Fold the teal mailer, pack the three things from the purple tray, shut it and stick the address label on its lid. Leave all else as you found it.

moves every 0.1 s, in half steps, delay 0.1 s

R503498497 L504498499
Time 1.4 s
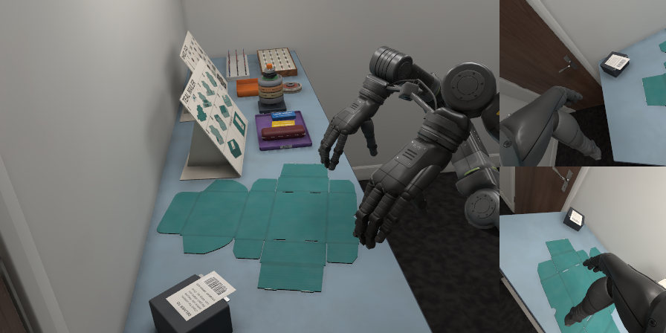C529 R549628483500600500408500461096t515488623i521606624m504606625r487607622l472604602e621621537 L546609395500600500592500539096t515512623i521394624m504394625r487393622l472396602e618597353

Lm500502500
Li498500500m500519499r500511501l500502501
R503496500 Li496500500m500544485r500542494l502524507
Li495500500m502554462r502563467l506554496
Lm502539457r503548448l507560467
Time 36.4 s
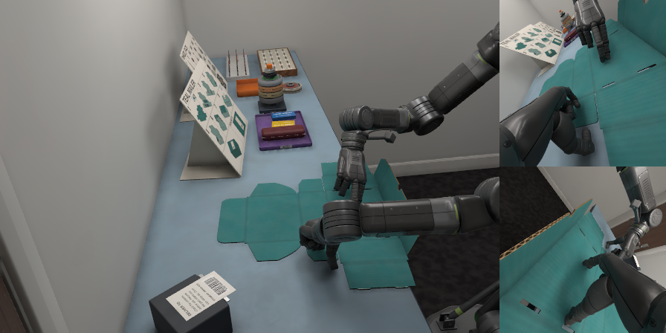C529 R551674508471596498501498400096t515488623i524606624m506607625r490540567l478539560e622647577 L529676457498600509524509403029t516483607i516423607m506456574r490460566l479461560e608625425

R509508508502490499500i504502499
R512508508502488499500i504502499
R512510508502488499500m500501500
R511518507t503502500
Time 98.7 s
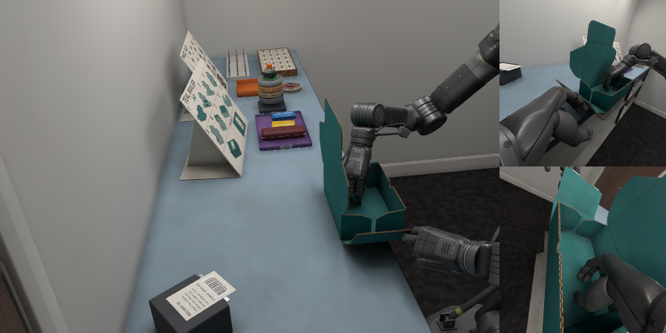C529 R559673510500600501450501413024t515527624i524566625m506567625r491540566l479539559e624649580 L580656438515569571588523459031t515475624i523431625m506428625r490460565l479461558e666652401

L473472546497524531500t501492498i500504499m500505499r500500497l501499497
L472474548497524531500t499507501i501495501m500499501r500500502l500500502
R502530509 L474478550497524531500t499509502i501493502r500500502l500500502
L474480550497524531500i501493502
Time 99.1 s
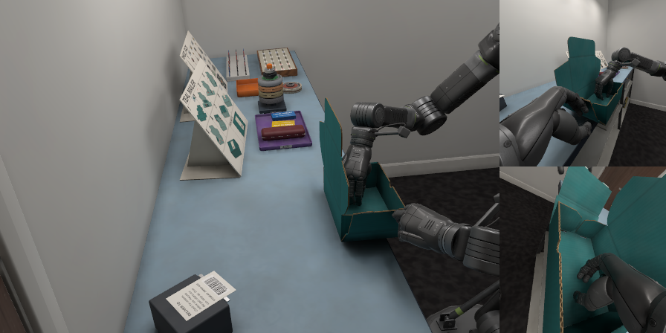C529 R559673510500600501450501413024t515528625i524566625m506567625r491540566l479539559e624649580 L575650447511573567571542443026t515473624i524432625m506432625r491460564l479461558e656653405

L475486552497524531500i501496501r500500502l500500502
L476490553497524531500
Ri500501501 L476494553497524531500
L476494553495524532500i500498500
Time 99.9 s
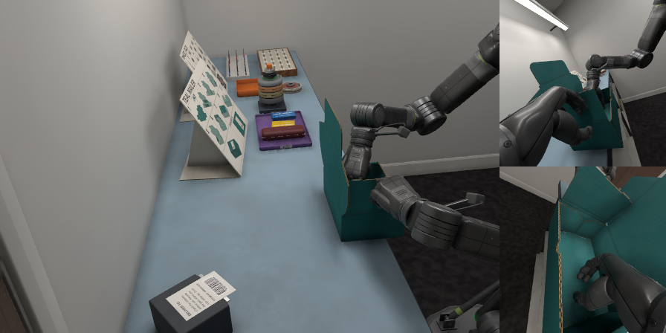C529 R559673510500600501450501413024t515527625i524566625m506567625r491540566l479539559e624649580 L567649465500578562529560425031t515476624i524429626m506431625r491460566l479461560e642652414

L478518533483520524500i500499500
Rt503499500 L481520531473514514500
Rt503500500i500503501 L483522527464510506500
L488522523460506502500
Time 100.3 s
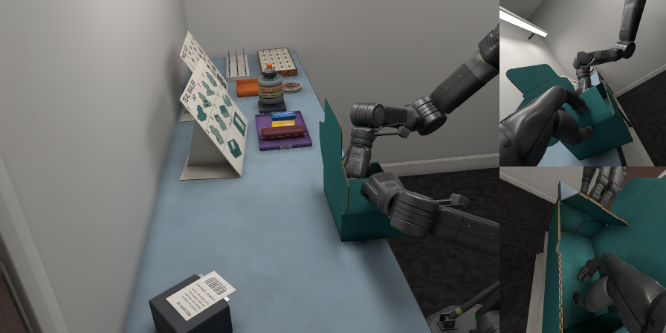C529 R559673510500600501450500413024t515526624i524565625m506567625r491540566l479539559e624649580 L563652471497587550509550414031t515476624i524430625m506431625r491460566l479461560e634649417

L490520519460502499500i500500501
Ri500503501 L491520515459500497500i500501500
L492520512461500496500m500499501
Ri500503501 L492520509461500496500
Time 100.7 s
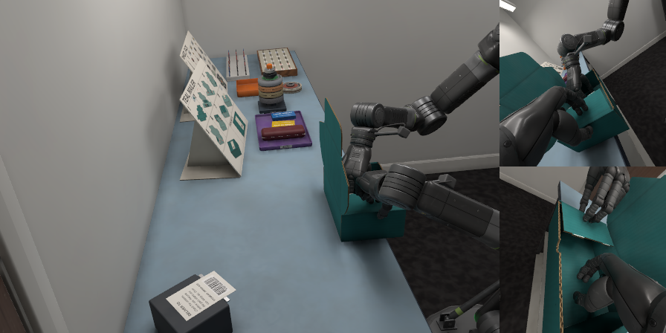C529 R559673510500600500450500413024t515527624i524566625m506567625r491540566l479539559e625649580 L562657473498597525508525403030t515476624i524430625m506431625r491460566l479461560e628644417

L494520508461500496500i500501500
Ri500504501 L497520505459500497500
Rt503500501 L501522502458502496500
L503522497461502496500
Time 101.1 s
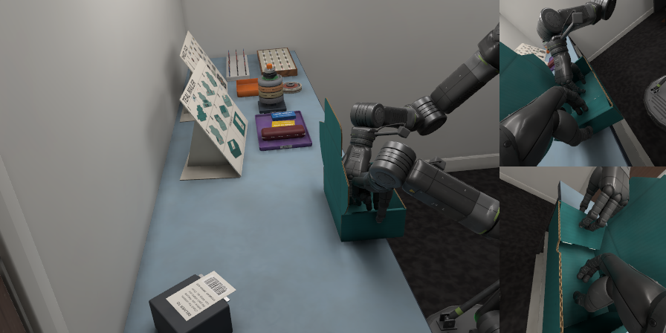C529 R559673510500600500450500413024t515527624i524566625m506567625r491540566l479539559e625649580 L562660473500600498508498400031t515476624i524431625m506430625r491460566l479461560e623640418

L502516496473502496500
Lm501501500
hold
Ri499502501
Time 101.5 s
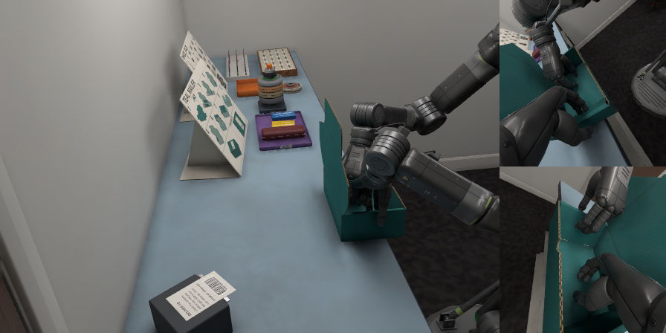C529 R559673511500600501450501413023t515528624i524567625m506567625r491540566l479539559e624649580 L562662472501599486507486401031t515476624i524431625m507429626r491460566l479461560e621638419

Lm500502500
L499504498t500495500m500501500
Rt502498500 L497508500497500500500
L497514500494500499500t500495500
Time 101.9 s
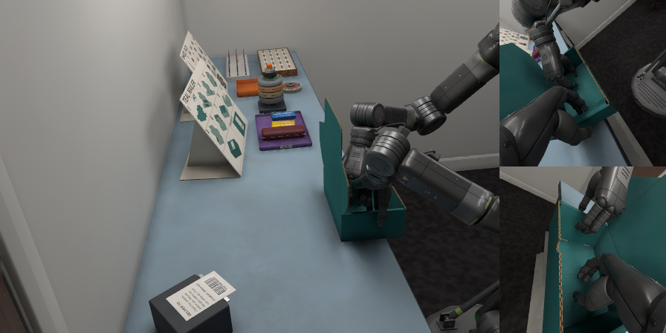C529 R559673510500600501450501413024t515528624i524567625m506567625r491540566l479539559e624649580 L562662472501599485507485401027t515472624i524431625m507429626r491460566l479461560e621638419

L497516503492500499500t500496500m499501500
Rt502498501i499502502 L497516503492500499500t500496500
L497514503493500498500t500496500
L496512501t500496500
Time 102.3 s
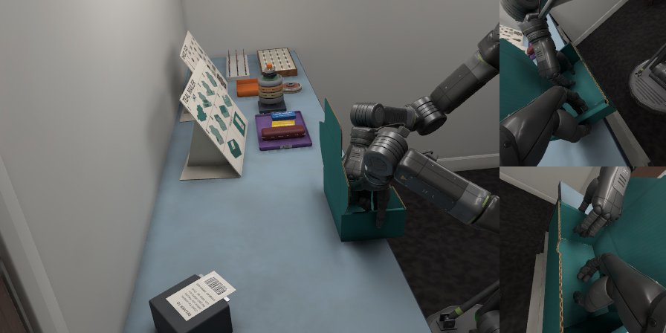C529 R559673510500600500450500413024t515527624i523565626m506567625r491540566l479539559e625649580 L562664472501598481507481402023t515469624i524431626m506430626r491460566l479461560e620638420

Ri500504501 L496508501497500500500t501488496i499507498m500507497r500500499l500500499
L497504500t503473488i498515495m500515494r500500497l500500497
Rt503499500 L497504500500500500500t505461479i497521493m499521491
L497502500r499500497l501500497
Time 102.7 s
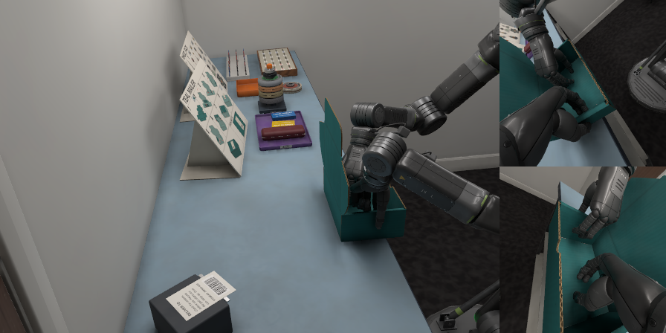C529 R559673510500600500450500413024t515527625i523565626m506567625r491540566l479539559e625649580 L562666472501598479507479402017t515465624i523434624m506432624r491460563l479461557e620638420

L497502500502500499500i498518494r499500497
Lt505463479i499513496m500513495r500499497l501499498
Ri500505500 Lt505464479i500505498m500503499r500499498l500499498
Rt503500500 Li500506498m500504499r500499498l500500498
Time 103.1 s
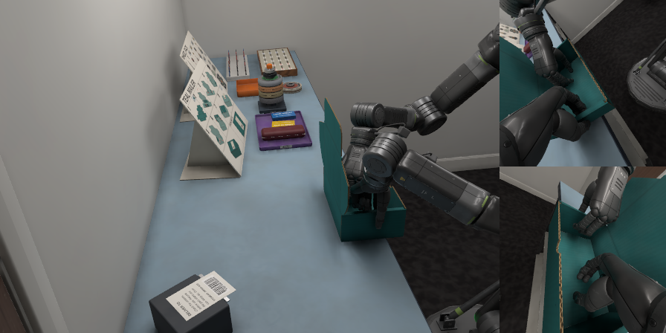C529 R559673510500600500450500413024t515527624i523566625m506567625r491540566l479539559e625649580 L562665471501598479506479402004t516462623i522443622m506442621r490458559l479460554e620638420

Ri500505501 L497502505504500499500t504466480m500506498r500499498l500500498
Li499508497r500499498l500499498
L498500504506500501500r500500498
Rt502500501 L498498504506498501500
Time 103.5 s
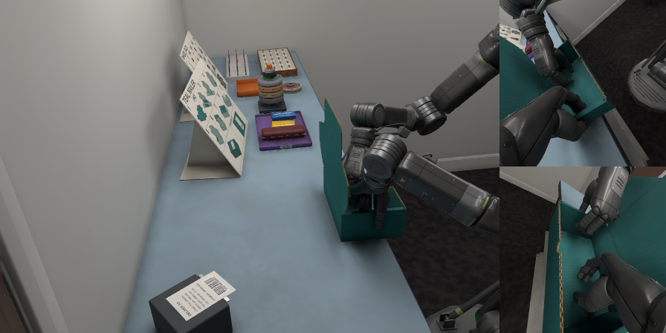C529 R559673510500600501450501413024t515527624i524566625m506567625r491540566l479539559e624649580 L562665471501598481506481402004t516460622i522442623m506441622r490456557l478459552e620638419

Rm500500501 L497498503506498501500i499509496l500499499
L498498501506500501500
Ri500504502m500499501 L497498500506500501500e505506503
Rt502499501 L497498497504500499500t503465480i499514495m499512496
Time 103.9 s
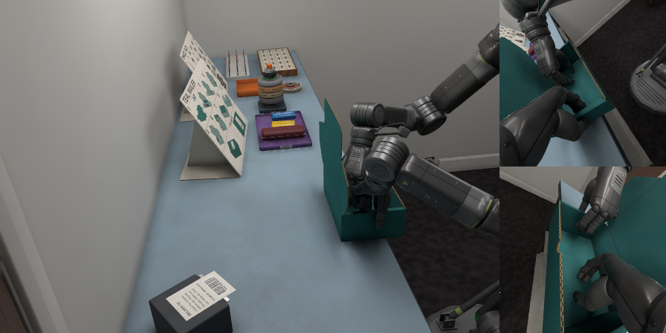C529 R559673510500600501450501413024t515528625i524566625m506567625r491540566l479539559e624649580 L562665470501599484507484401004t516460622i523441623m506440622r490457556l478458551e622639419

L497498497504500499500
L498498494
Rt502499500 L498500491504498499500
L498500491
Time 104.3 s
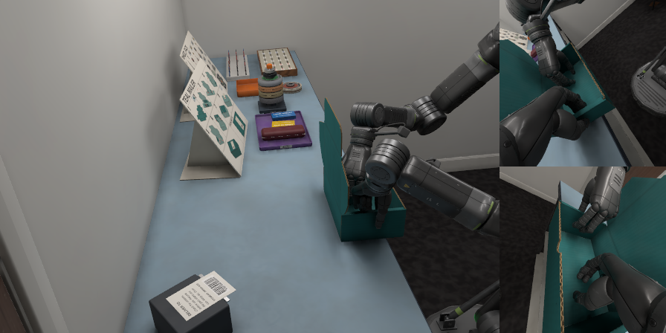C529 R559673510500600500450500413023t515528625i524566626m506566626r491540566l479539559e625648580 L562665470500599487506487401004t516459622i524441623m505440623r490456556l478458551e623640418

L498500491
Ri500505501
Rt501498500m500500499
hold
Lt502468482i497514495m500512495
L498506494504498499500t501475487i497510496m501508497
Ri500504501 L498510494507498499500t499481492i498507498m501505499
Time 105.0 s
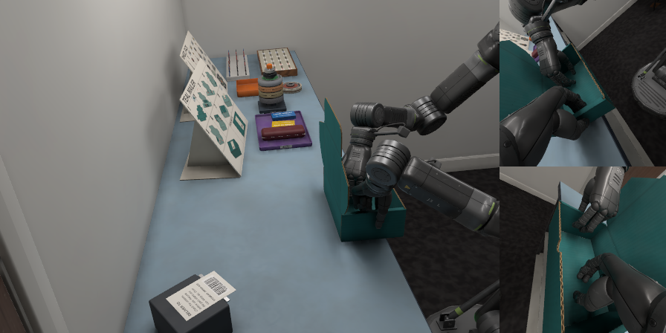C529 R559673510500600500450500413024t516528624i524566626m506566625r491540566l479539559e625649580 L562665470500599488506488401004t516459622i524440624m505440623r490456556l478458551e623640418

L496516495512498498500t499484494i499505499m500503500
L497522497512498498500t498486494i500504499m500501500
L497528497512498498500t498488495i500502499
L497532497512498498500t501489496m500502499
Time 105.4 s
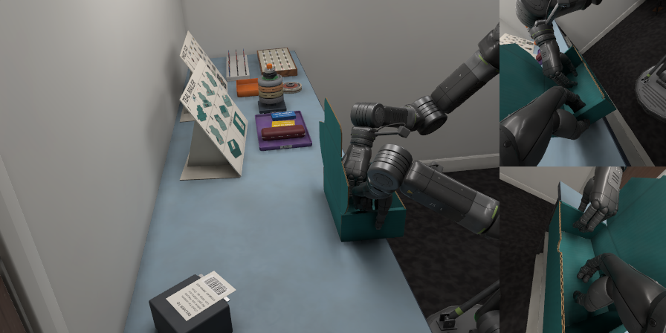C529 R559673510500600500450500413023t515528624i524567625m506566625r491540566l479539559e625649580 L562665470499600495506495400005t515461623i523441624m506440624r490456556l478458551e625641418

Rt501497501 L497532497t501489496i500501500m500501499
R502528506 L497532497505498496500t501489496
R500522503505500496500 L499526498t500489496i500500501
R498514501503500497500 L499518498502498493500
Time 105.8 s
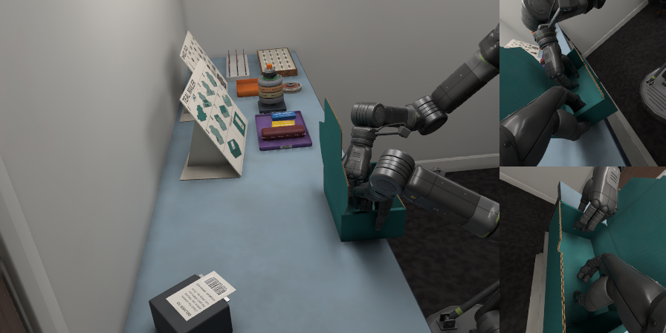C529 R559673511500600500450500413023t515528624i524567625m506566625r491540566l479539559e625649580 L561666471497600499506499400007t516464624i523442624m506441623r490456556l478458551e626642417

R497506500500500500500t501496501i500503501 L498512501t500489497m500499501
R496498498 L498506501
R486496499502500499500i501503500
R476496499505500496500 L498506501
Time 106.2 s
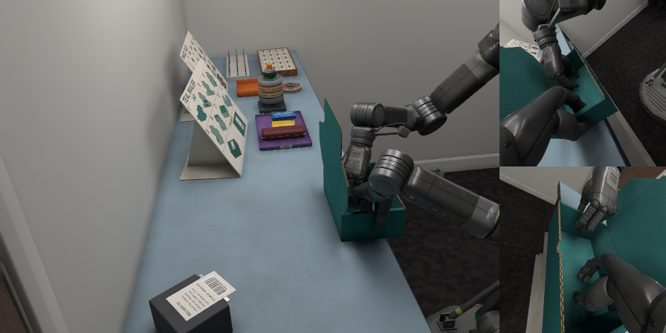C529 R559673510500600500450500413026t516526625i524569626m506566625r491540566l479539559e624648579 L561666471499600499506499400007t516464624i523442624m506440623r490456556l478458551e625642418

R479498499506500498500t499501500i500499500 Lt500490497
R490498500i500498500 Lt500491497i500501499
Rt499502499i499497499 Lt500492497
hold
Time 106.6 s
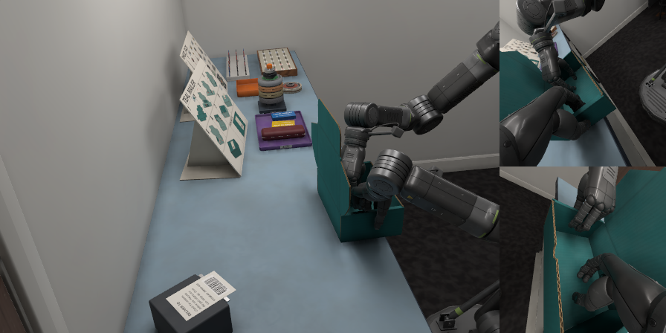C529 R555673510501600503450503413026t515526625i524568626m506566625r491540566l479539559e621647578 L561666471499600499506499400007t516462624i523440624m506440624r490456556l478458551e625642418

hold
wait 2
R503498500
R506498501
hold
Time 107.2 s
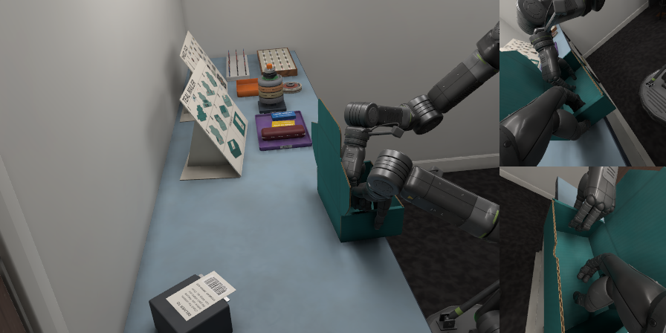C529 R556673510501600503450503413024t515527624i523566625m506566625r491540566l479539559e622647578 L561666471499600500506500400007t516462623i523440624m506440624r490456556l478458551e625642418

hold
hold
B502500499
B511500495
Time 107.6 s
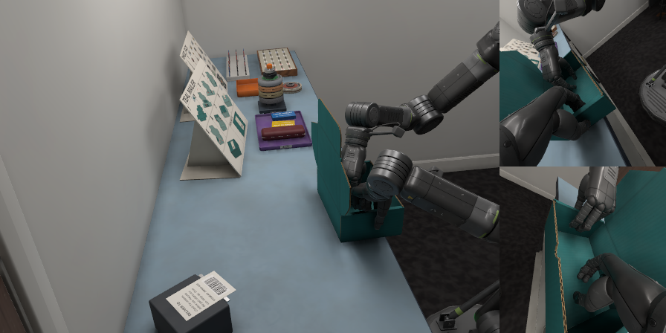C529 R556673510501600503450503413024t515527624i523566625m506566625r491540566l479539559e622647578 L561666471499600500506500400007t516462623i523440624m506440624r490456556l478458551e625642418

Li499502500m500501500 B525501489
Li499504499 B538501484
B545501481
B546501481
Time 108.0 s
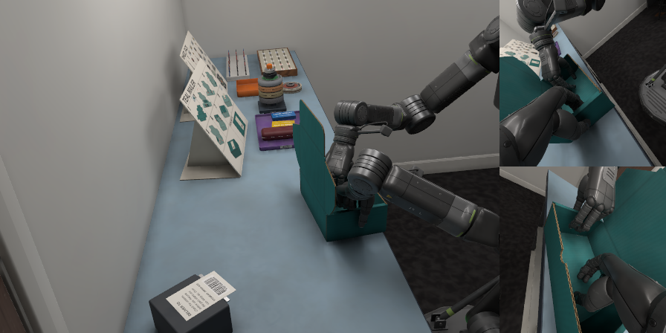C529 R542672515501600503446503416024t515527624i523566625m506566625r491540566l479539559e611647580 L546666475499600500502500400006t517461623i523440624m506441624r490457555l478458551e607642420

R498500501 Lt498493498 B539501483
B528500488
R511496501500500500500i501501501m500500501 B513500494
hold
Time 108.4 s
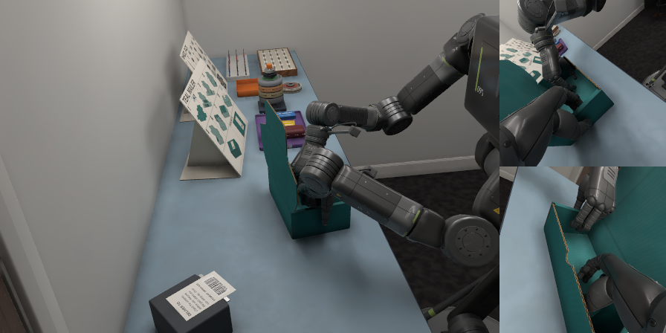C529 R529673519502600503443503418024t515527624i523566625m506566625r491540566l479539559e602647582 L531666480500600500499500400006t518462623i523440624m506441624r490456555l478458551e593642421

hold
hold
hold
hold
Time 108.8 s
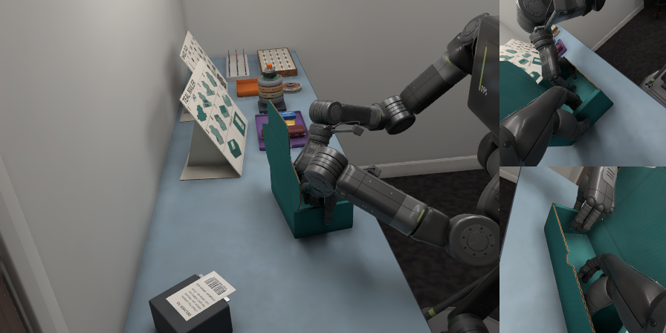C529 R531673519502600503443503418025t515527624i524567626m506566626r491540566l479539559e601647582 L533666480500600500499500400006t517462623i523440625m506441624r490457556l478458551e592642421

Lt497492498
hold
Ri499500500
R503498500
hold
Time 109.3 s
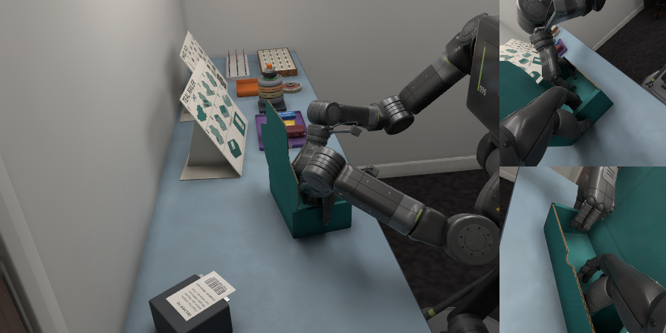C529 R530673519502600503443503418024t515527624i524567626m506566626r491540566l479539559e601647581 L532666480500600500499500400006t517461624i523439625m506441624r490456556l478458551e592642421

L500498500500500500500
R514498501
R528496503
R541496503
R542496501
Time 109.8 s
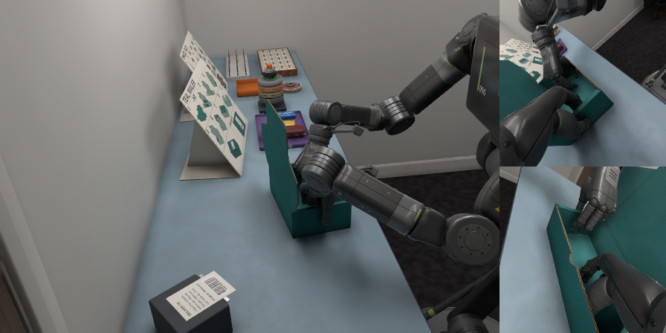C529 R533673519502600503443503418024t515527624i523567626m506566626r491540566l479539559e604648583 L532666480500600499499499400006t516461624i523439625m506441624r490456556l478458551e592642421

R540500498 Li500504499
R532500497 L503500500i500503499
R504500489500496500500
R469498479500492500500t501500501
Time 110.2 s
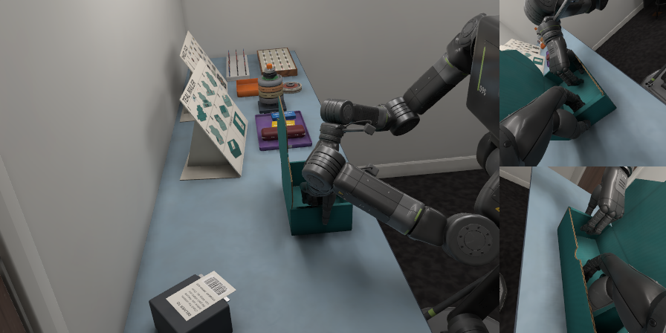C529 R540673519502600503443503418024t515527624i523567626m506566626r491540566l479539559e607650584 L532665480499600499498499400006t515463624i523441624m506441624r490456556l478458551e592642421

R447498471500490500500 Li500501500
R443500472500490500500
R462508482t500500499 Lt499489496i500503499m500502499
R483514496
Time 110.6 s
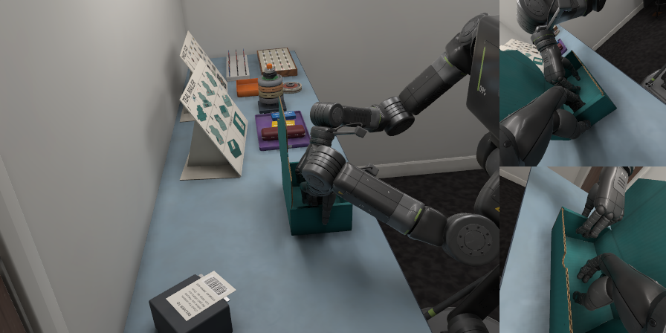C529 R530673514502600503449504414024t515527625i523566625m506566625r491540566l479539559e598646578 L532666480500600499498499400006t515462624i523441624m506441624r490456556l478458551e592642421

R498522504i501501500
R502530509i501503501m500503501
R502532512i501504501m500504501
R503532510503500497500i500505501 Lm500502500
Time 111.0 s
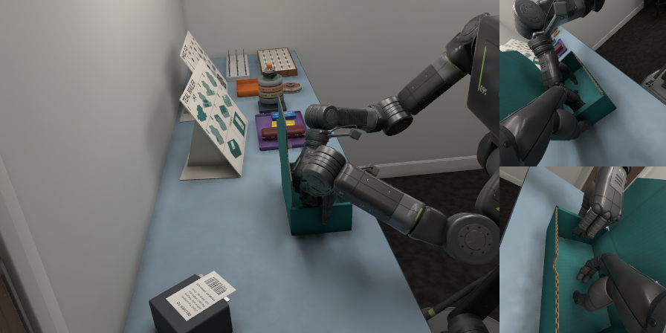C529 R529673513501600501449502414021t516527624i524563624m506564624r491540566l479539559e599646578 L532665480499600499498499400006t515462624i524441624m506441623r490456556l478458551e592642422

Rt499500501i500505502m500504501
Ri500505502m500504502 Lt500489496
Rt498500501i500506502m500504502
Rm500504502 L497500500500500500500
Ri500507502
hold
Ri500507502 L498500501t501489497
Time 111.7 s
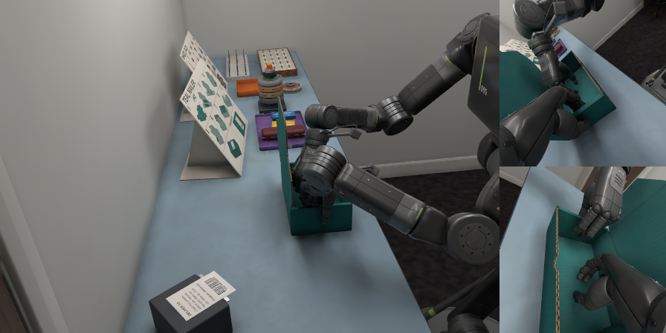C529 R529673514501600501450502414022t516528624i524564625m506566625r491540566l479539559e599646578 L532665480499600499498499400006t515462624i524441624m506441624r490456556l478458551e592642422

Rt497498501i500508502 L497500500
Rm501504502
Ri501509502
L497500500500500500500
Lt501491497
R502532506t496497500i500509502m500504502 L498502501t500497499i500501500m500501500
R505530506t496496500 L500502500502500499500t500501500i500499500m500499500
Lt500501500i500499500
R505530506t496496500i501510502 L500498500t500502500i500498500m500498500
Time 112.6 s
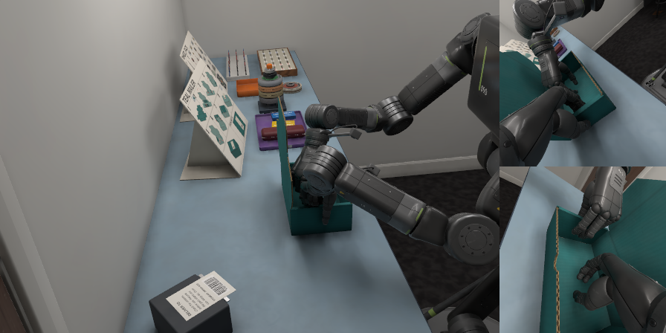C529 R529673514501600501450501414022t515528624i523565625m506566625r491540566l479539559e599646578 L532665480499600500498500400009t515463625i524440625m506440624r490457556l478458551e592642421

L500478500t500502500i500498500m500497500
Ri501511502 L500452500500498497500t500506500i500495500m500495500r500500501l500500501
Rm501505502 L499426496500494497500t500513500i500489501m500489501r500500503l500501504
L501420489502490496500t500517500i500484501m500485501r500503506l500501503
